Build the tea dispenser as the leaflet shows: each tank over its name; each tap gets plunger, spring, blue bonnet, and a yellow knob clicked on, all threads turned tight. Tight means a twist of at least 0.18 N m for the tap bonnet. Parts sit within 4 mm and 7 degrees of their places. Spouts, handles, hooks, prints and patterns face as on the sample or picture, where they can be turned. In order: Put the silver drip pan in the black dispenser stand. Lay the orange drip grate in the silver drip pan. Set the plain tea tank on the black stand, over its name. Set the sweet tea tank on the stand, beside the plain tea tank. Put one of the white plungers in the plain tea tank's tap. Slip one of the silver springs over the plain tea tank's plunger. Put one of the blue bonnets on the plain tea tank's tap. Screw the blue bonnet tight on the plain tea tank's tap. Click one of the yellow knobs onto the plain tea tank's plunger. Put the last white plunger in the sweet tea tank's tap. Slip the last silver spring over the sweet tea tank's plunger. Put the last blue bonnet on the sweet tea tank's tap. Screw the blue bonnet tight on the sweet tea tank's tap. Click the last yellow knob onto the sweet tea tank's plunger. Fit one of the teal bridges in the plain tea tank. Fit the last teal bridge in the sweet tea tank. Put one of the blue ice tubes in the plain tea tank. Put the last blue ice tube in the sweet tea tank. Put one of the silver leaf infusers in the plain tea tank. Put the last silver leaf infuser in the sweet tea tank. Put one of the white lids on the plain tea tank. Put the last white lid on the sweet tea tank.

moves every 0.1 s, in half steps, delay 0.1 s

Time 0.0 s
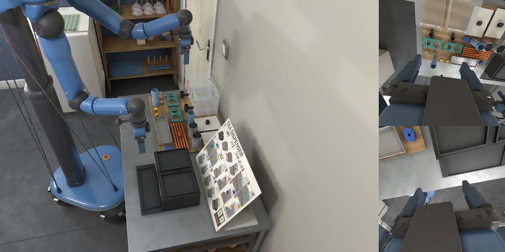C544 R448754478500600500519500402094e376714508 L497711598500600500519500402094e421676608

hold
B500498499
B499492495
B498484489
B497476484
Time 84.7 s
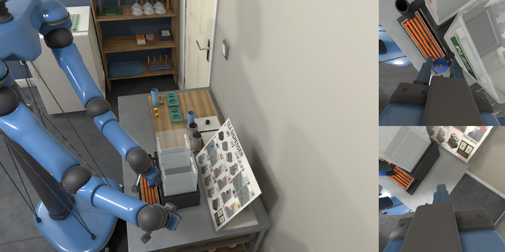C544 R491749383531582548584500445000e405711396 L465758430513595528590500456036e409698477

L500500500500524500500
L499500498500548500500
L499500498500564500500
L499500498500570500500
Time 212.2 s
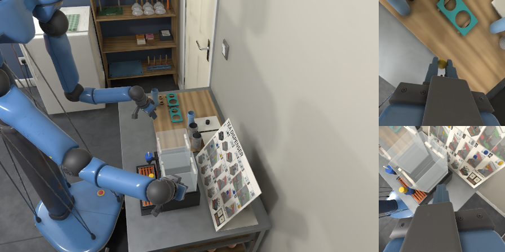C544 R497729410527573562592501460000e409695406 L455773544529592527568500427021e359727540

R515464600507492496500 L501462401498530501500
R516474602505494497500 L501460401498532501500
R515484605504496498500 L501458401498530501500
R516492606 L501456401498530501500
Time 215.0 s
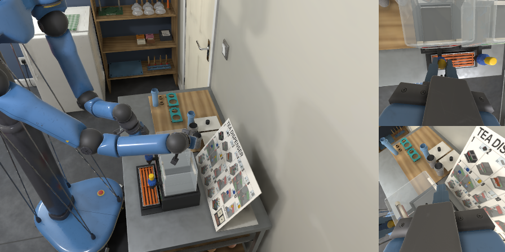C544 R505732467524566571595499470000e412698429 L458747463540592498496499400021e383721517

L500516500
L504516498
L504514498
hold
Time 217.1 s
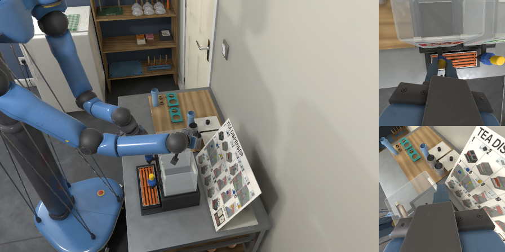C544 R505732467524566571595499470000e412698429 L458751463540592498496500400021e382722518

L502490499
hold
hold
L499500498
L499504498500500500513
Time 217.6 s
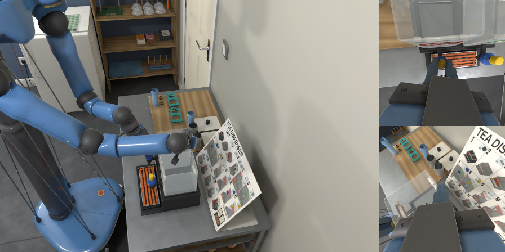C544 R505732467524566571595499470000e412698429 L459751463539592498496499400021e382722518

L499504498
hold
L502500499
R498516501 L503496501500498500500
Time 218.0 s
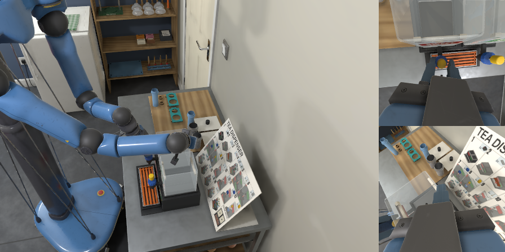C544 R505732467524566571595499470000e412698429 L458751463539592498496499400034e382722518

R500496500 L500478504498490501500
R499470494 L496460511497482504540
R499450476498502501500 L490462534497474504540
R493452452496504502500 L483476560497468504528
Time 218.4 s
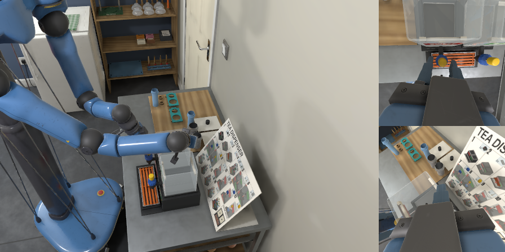C544 R505727466523567571595500470000e412697428 L458745465538592500506498400055e383722518

R487470426495506503500 L480496584496464505500
R486486406495506503500 L481508599496464505500
R487496399495506503500 L485516604496464505500
R490500397496506502500 L491520601496464505500
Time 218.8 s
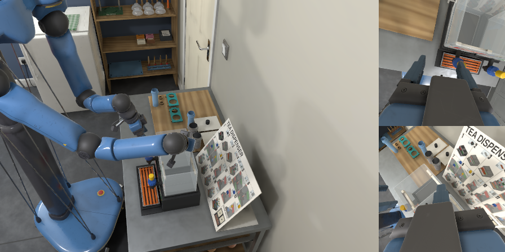C544 R502722448525570567594500465000e411698420 L453745484534594507532495406076e377725527

R490504397496504502500 L499522599496464506500
R489508398 L503524599498466505500
R486516402498502501500 L510524598497466504500
R485524404498504501500 L516526597497464504500
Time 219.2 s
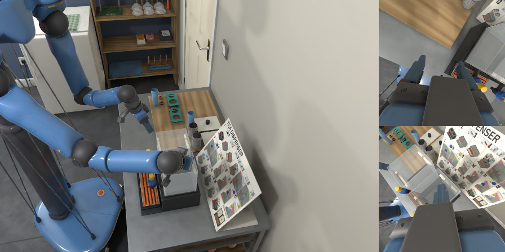C544 R500723425526571565593500463000e410696410 L454750507528595512557494418076e372726534

R482538408495506503500 L522528596497464504500
R482550412491510505500 L528530596497464504500
R482560417489514505500 L530534590497464504500
R482564417489514505500 L533536582496466502500
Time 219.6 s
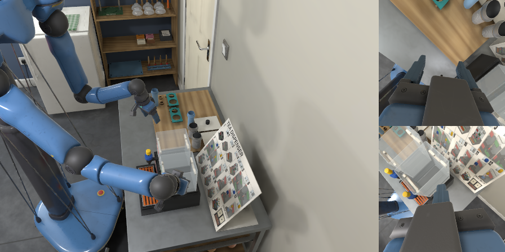C544 R496732405528575560590501457000e407695403 L459756528521597516577494437076e374726537

R482564420488514506500 L534536577496466502500
R482558424488514506500 L536538571497466504500
R483546439490512503500 L537540564497464504500
R489532456492510502500 L539542559497464504500
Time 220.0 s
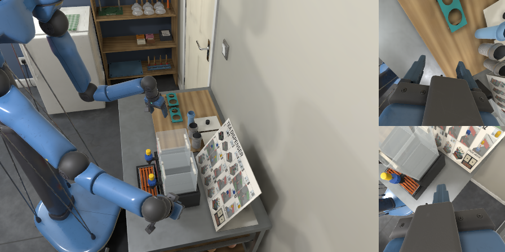C544 R492746388530581551585501448000e405695398 L466765545514598517592494460076e382724539

R495518480 L539544554497466504500
L540544552495466503500
R500500500 L541544549495466503500
L541546549497464504500
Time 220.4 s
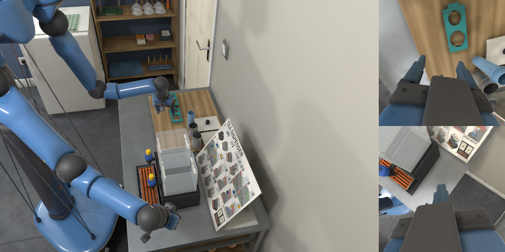C544 R491749384531582548584500445000e405695397 L475775557506598516599496487076e394721542

L541548546497464504500
L541544544496466502500
L534536536496472502500
L525528528498478501500
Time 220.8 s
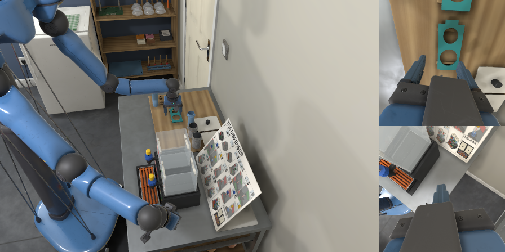C544 R491749384531582548584500445000e405695397 L484785567498599514599500514076e409713547

L514516515500488500500
hold
hold
hold
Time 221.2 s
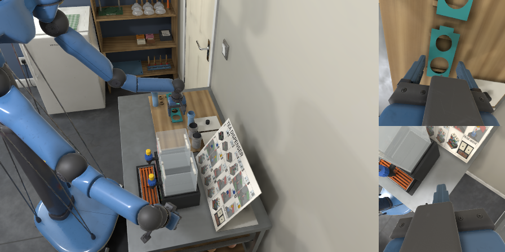C544 R491749384531582548584500445000e405695397 L487788570497599514598500521076e412710548

hold
hold
L498500501
L496500502
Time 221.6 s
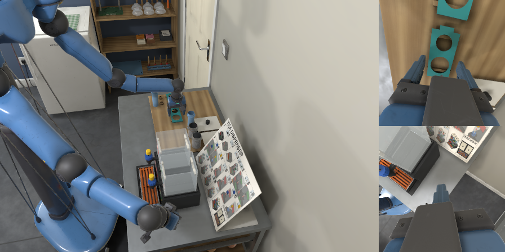C544 R491749384531582548584500445000e405695397 L487788570497599514598500521076e412711548

hold
L497498499
hold
hold
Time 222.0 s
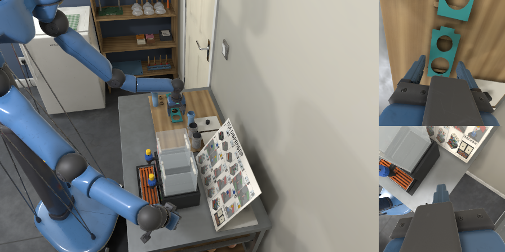C544 R491749384531582548584500445000e405695397 L486788570497599514598500521076e411711548

L500510500
L498522501
L498524501
L498520501
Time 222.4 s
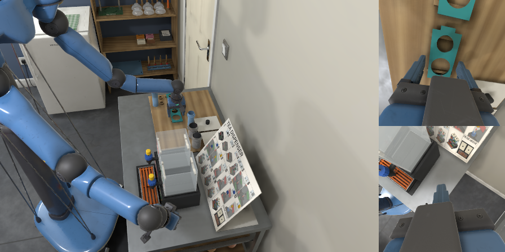C544 R491749384531582548584500445000e405695397 L486791570497599514598500521076e412710549

L500512500
hold
hold
hold
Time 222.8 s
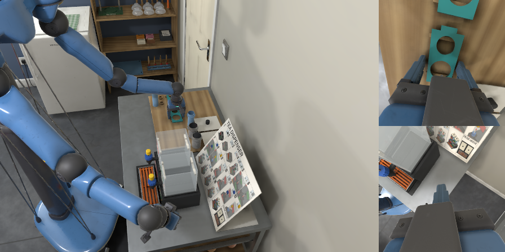C544 R491749384531582548584500445000e405695397 L486793570497599514598500521076e413710549

L498498501498500501480
hold
L500500500
hold
hold
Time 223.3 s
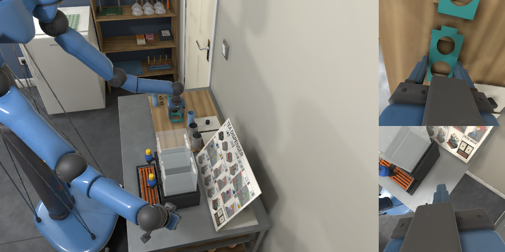C544 R491749384531582548584500445000e405695397 L486793570497599513598501521061e413709549

hold
L499486494
L500462482
L502436468502502499500
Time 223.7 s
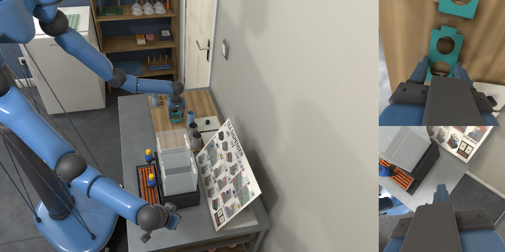C544 R491749384531582548584500445000e405695397 L486790568497599513598500521061e412711548

L501418454500506500500
L505410444500510500500
L509410439501516502500
L513414433501520502500
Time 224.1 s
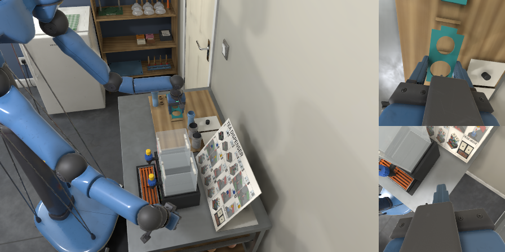C544 R491749384531582548584500445000e405695397 L487771556498599514599500513061e409713543

L517420428500524500500
L520426425500530500500
L523430421500534500500
L524432418500536500500
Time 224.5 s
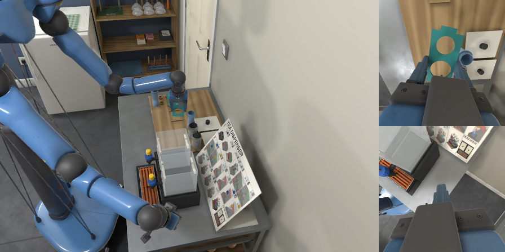C544 R491749384531582548584500445000e405695397 L492754540502599515600500491061e412711536

L523434417500536500500
L522436415500536500500
L520440411500536500500
L516444409500536500500
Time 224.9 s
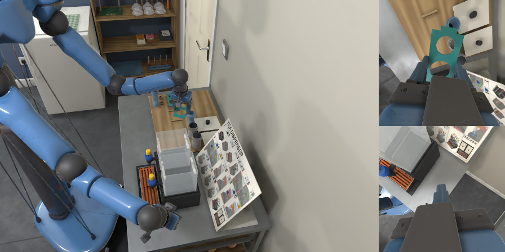C544 R491749384531582548584500445000e405695397 L496740521506599514593500463061e418705528

L515446407500536500500
L515450405500536500500
L513454402500536500500
L510458401500534500500
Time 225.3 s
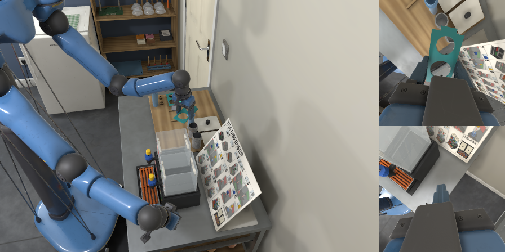C544 R491749384531582548584500445000e405695397 L500729499509599512579500439061e423698517

L506462398498534501500
L504468397498534501500
L500474394498534501500
L493482394499534498500
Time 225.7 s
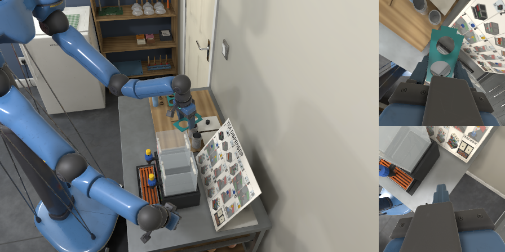C544 R491749384531582548584500445000e405695397 L501722476511599509561501421061e427689505

L489492394499534498500
L481504395498532501500
L474514396498530501500
L468526402500530500500
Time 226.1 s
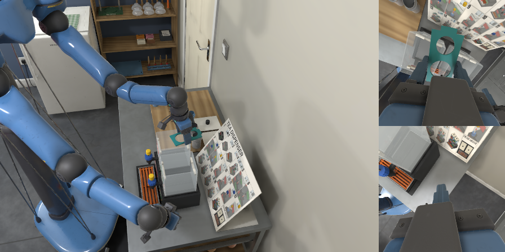C544 R491749384531582548584500445000e405695397 L497723452513599506539500408061e425681494

L463536409500528500500
L463538422497522499500
L469532444497516499500
L479522468
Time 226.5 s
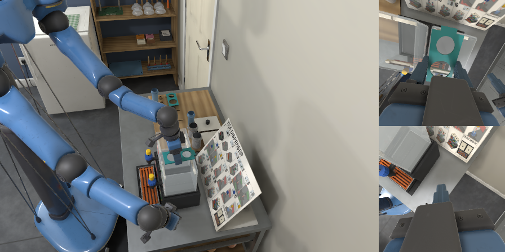C544 R491749383531582548584500445000e405695397 L489730435514599503522500403061e421678486

L492508488500504500500
hold
hold
hold
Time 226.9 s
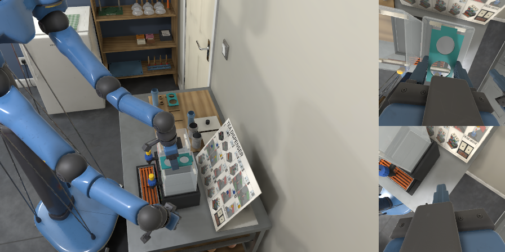C544 R491749384531582548584500445000e405695397 L488732434514599503521500402061e421678485

hold
L506504499499500503500
L512508501
L510508502
L503510501
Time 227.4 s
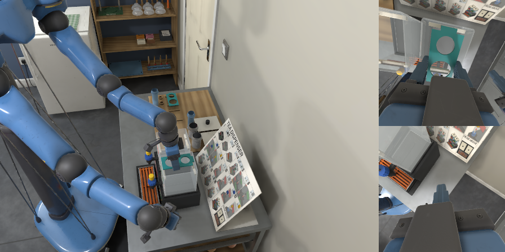C544 R491749384531582548584500445000e405695397 L490733434513599503521500402061e422675485

L500510500500500500500
L498510501
L498510501
L498516501
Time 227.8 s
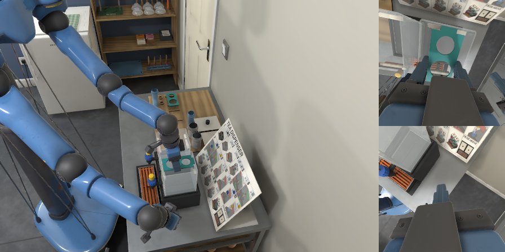C544 R491749384531582548584500445000e405695397 L490735434513599503521500402061e423675485

L500526500
L500534500
L500532500
L500522500
